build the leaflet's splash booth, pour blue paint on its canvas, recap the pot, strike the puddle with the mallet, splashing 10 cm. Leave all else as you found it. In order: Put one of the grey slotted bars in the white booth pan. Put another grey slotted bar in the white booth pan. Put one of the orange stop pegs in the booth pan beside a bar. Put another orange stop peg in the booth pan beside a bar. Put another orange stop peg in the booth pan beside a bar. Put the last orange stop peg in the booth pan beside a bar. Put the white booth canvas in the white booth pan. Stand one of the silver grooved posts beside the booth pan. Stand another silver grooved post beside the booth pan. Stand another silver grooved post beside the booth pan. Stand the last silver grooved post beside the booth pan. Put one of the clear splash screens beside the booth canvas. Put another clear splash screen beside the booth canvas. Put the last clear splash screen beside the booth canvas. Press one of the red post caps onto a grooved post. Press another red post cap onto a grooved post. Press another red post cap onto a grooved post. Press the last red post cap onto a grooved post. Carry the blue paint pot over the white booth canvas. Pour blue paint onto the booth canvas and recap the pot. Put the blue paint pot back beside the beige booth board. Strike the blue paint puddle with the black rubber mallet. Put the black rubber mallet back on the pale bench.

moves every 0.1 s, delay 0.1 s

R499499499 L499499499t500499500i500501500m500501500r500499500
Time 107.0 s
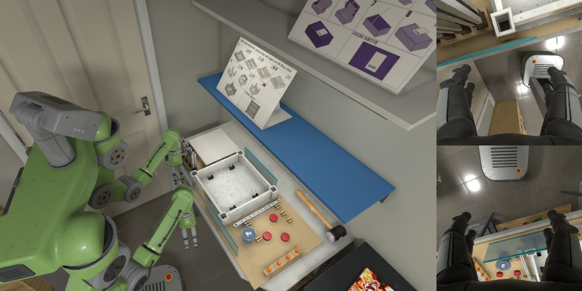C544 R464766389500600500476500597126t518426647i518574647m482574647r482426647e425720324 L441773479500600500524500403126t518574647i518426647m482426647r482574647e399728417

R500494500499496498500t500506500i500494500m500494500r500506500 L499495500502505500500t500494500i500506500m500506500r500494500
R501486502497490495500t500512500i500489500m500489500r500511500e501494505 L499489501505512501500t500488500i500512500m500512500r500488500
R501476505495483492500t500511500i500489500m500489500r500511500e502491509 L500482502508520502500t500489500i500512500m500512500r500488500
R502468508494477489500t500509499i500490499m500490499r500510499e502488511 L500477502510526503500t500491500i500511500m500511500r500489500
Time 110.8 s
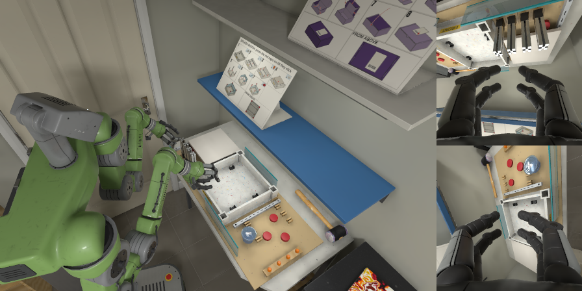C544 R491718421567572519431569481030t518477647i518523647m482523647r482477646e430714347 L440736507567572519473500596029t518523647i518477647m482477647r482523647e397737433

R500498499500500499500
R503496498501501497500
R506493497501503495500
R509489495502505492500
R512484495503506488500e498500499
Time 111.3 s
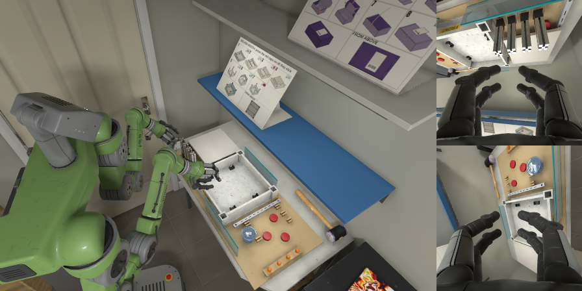C544 R493717421570569518433572482030t518477647i518523647m482523647r482477646e430714347 L440736507567572519473500596029t518523647i518477647m482477647r482523647e397737433

R514479494504506485500e497499497
R514473494505506483500e497500497
R513467494507507480500e496500497 L499499498e500501500
R512461495508506477500e496500497 Le500502503
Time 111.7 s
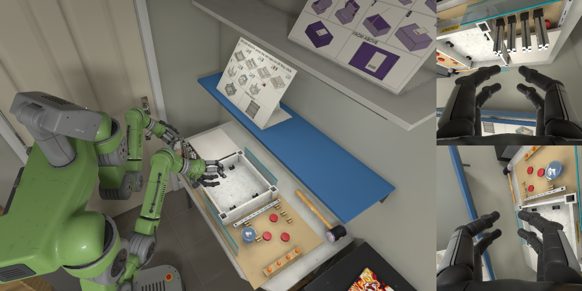C544 R499708419584553515448585492030t518477647i518523647m482523647r482477646e429715346 L440736507567572519473500596029t518523647i518477647m482477647r482523647e397736433

R509456497508505475500e496502497
R505453498506503472500e496503497
R502456500500499471500e496503493
R501468503488495472500e497505489
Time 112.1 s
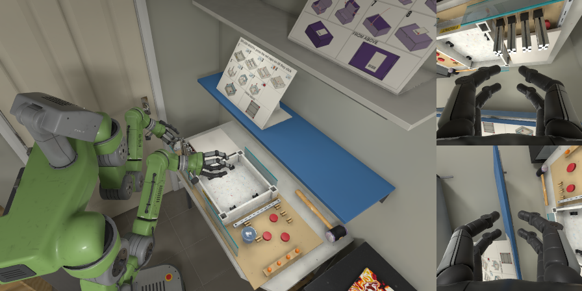C544 R504689418598519512481598505030t518477647i518523647m482523647r482477646e427715345 L440736507567572519473500596029t518523647i518477647m482477647r482523647e397737433

R502481506475494473500e498506485 Le500501500
R501493510465493473500
R498501514460493473500
R494508518458493472500
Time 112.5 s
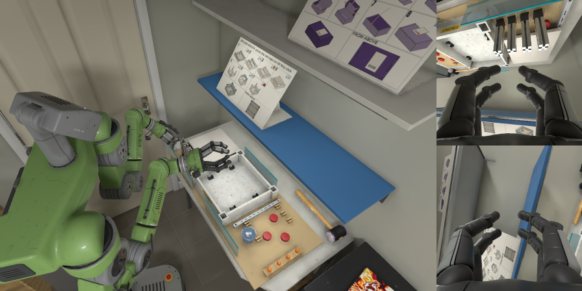C544 R504678421597485521520594473030t518477647i518523647m482523647r482477646e426717339 L440736507567572519473500596029t518523647i518477647m482477647r482523647e397737433

R490517521456492471500
R486525522456491471500
R486530518460489473500
R491530509467488478500
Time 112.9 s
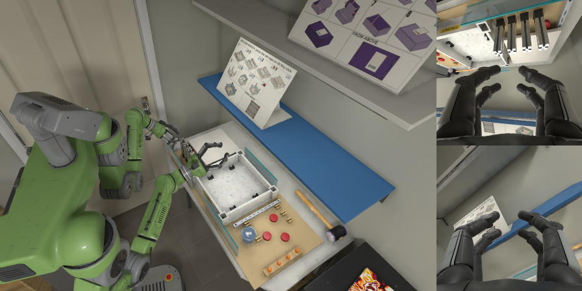C544 R500684431583469546556546431030t518477647i518523647m482523647r482477646e425720330 L440736507567572519473500596029t518523647i518477647m482477647r482523647e397737433

R494525502473486482500
R486513505477484481500
R470495518479483474500
R456484530479481466500
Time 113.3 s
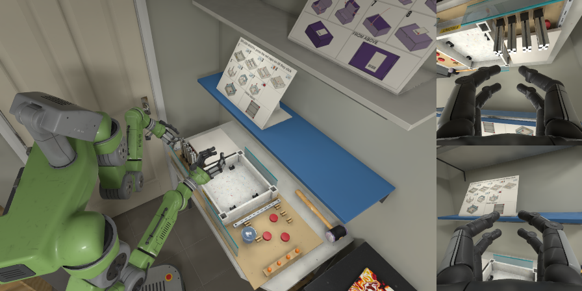C544 R495694436562472574576496435030t518477647i518523647m482523647r482477646e423720321 L440736507567572519473500596029t518523647i518477647m482477647r482523647e397737433

R450485534477481462500
R452495530475483461500
R458505524475484461500e507502513
R466514516474486462500e508505514 Le500498499
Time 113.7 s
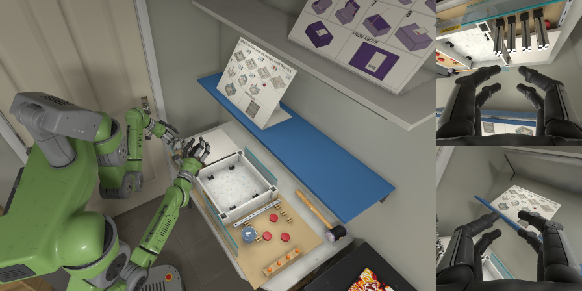C544 R475690450526478594571438466030t518477647i518523647m482523647r482477646e424721324 L440736507567572519473500596029t518523647i518477647m482477647r482523647e397737433

R477522509472489463500e507503513
R488527503471491464500e507499513
R499530497471494466500e508501514 Le500500501
R508529490471496468500e507501514 Le500498500
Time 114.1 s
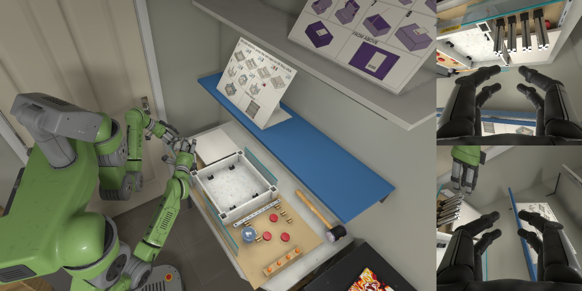C544 R464700455506510599529404507030t518477647i518523647m482523647r482477646e427722329 L440736507567572519473500596029t518523647i518477647m482477647r482523647e397737433

R514529484470498471500e507499513 Le500498499
R514527480470499474500e505498513 Le500498499
R508527478471500478500e502500512 Le500498499
R502524477473500481500
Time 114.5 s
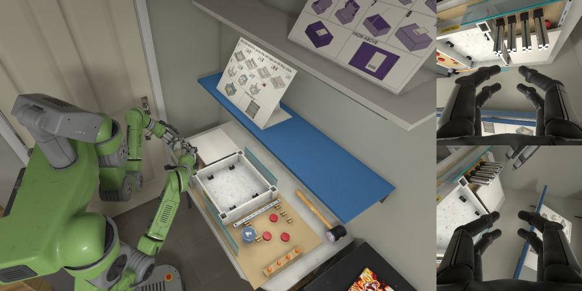C544 R469714450515546588486413548030t518477647i518523647m482523647r482477646e429723334 L440736507567572519473500596029t518523647i518477647m482477647r482523647e397736433

R500519476474501483500
R502514474476502484500
R504509473478504486500
R506504472480505487500
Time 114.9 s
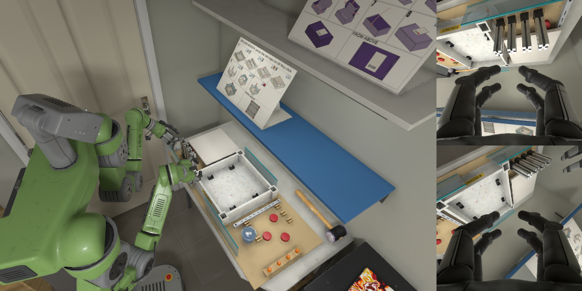C544 R471723439531569565467443576030t518477647i518523647m482523647r482477646e428721336 L440736507567572519473500596029t518523647i518477647m482477647r482523647e397736433

R507500473481505487500
R506497474483505488500
R505493475486505489500
R504492477488505490500
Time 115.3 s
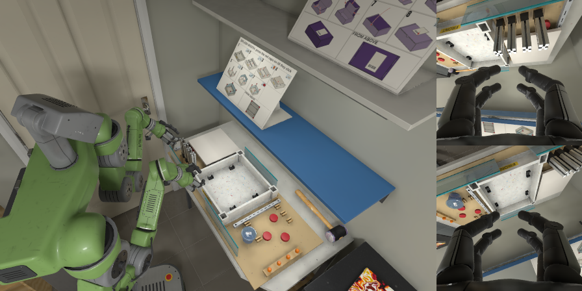C544 R475724427549576542465473590030t518477647i518523647m482523647r482477646e426718338 L440736507567572519473500596029t518523647i518477647m482477647r482523647e397736433

R503492479489505491500
R503492482491505493500
R502492485493504494500
R501494488494503495500
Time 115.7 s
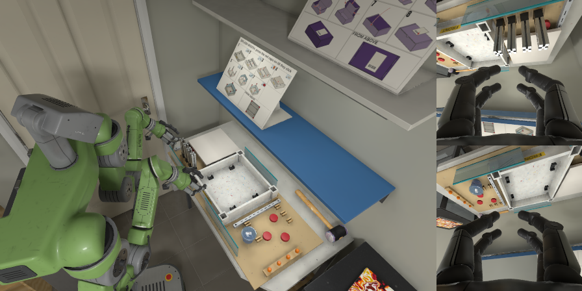C544 R477721418562574527469492595030t518477647i518523647m482523647r482477646e425716338 L440736507567572519473500596029t518523647i518477647m482477647r482523647e397736433

R501495491496503497500
R501496493497502498500
hold
hold
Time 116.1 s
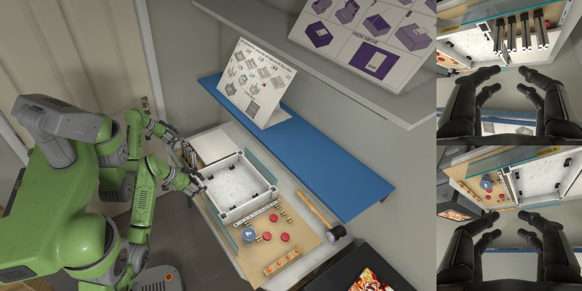C544 R478718414566572519473500596030t518477647i518523647m482523647r482477646e425715338 L440736507567572519473500596029t518523647i518477647m482477647r482523647e397736433

hold
B501503502
B503511508
B506521516
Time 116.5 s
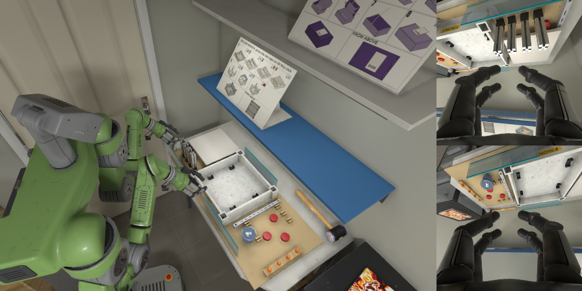C544 R478718414567572519472500596030t518477647i518523647m482523647r482477646e425715339 L439736507567572519472500596029t518523647i518477647m482477647r482523647e397736433

B508532524
L499503506 B510541531
B512548536
B513552539
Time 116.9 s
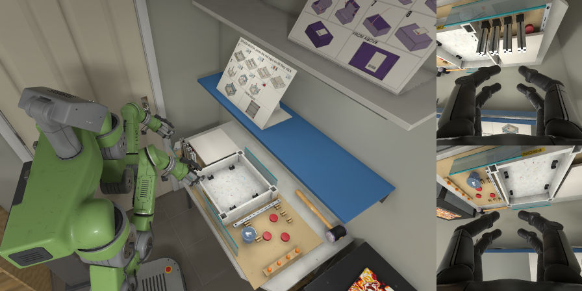C544 R475718431565572524466500594030t518477647i518523647m482523647r482477646e426715354 L430735522565572524466500594029t518523647i518477647m482477647r482523647e392736446

B513554541
B513554541
B512551538
B511545534
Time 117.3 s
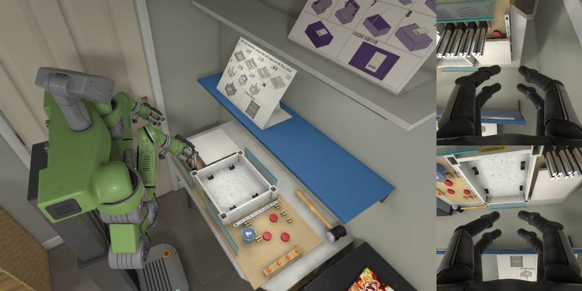C544 R465719466562572531455500589030t518477647i518523647m482523647r482477646e426715382 L409736551562572531455500589029t518523647i518477647m482477647r482523647e381736469

B510538529
B508530523
B505520515
hold
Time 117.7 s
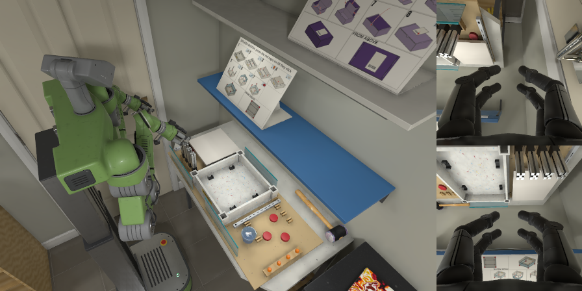C544 R454719490559572536447501585030t518477647i518523647m482523647r482477646e424715402 L392736569559572536447500585029t518523647i518477647m482477647r482523647e372736485

hold
hold
hold
hold
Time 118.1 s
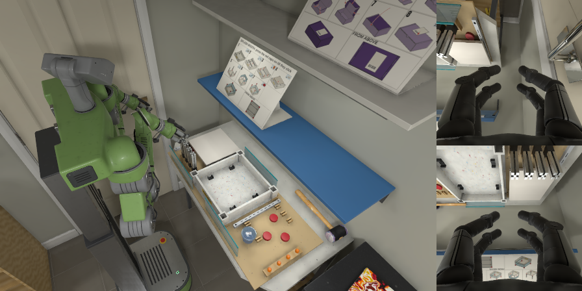C544 R453718491559572537446500584030t518477647i518523647m482523647r482477646e423715404 L390735570559572537447500584029t518523647i518477647m482477647r482523647e370736487

hold
hold
hold
hold
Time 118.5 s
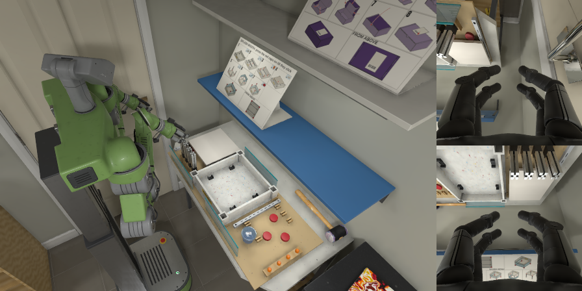C544 R453718493559572537446500584030t518477647i518523647m482523647r482477646e423715405 L390736571559572537446500584029t518523647i518477647m482477647r482523647e370736488

hold
R513504495499500503500t500502500i500497500m500497500r500502500e504505503 Le500499500
R527510494497500507500t500504499i500493498m500493498r500506499e509510505 Le500498500
R540514491496499510500t500515494i500478491m500478491r500521492e515509505 Le500498500
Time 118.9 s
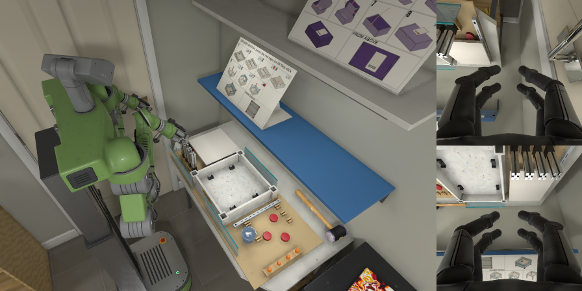C544 R455719491557573536446500584029t518477647i518523647m482523647r482477646e424716405 L390736570559572537446500584029t518523647i518477647m482477647r482523647e370736487

R548516489495499512500t500503499i500495498m500495498r500504499
R551518485495500513500t500498502i500505502m500505502r500496502
R550518481494500513500
R548518477493499513500
